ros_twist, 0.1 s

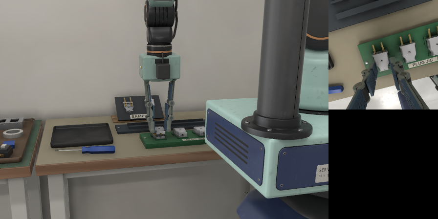R 409 171 905, 2 -2 -100, -2 -100 1, 29. Base. Camera -486 393 1179, 94 -24 -25, -25 -97 1

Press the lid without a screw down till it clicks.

twist: {linear: {x: 0.002, y: 0.001, z: -0.010}, angular: {x: 0.00, y: -0.02, z: 0.03}}
gripper: {position: 0.021}
cmd_vel: {linear: {x: 0.000, y: 0.000}, angular: {z: 0.00}}
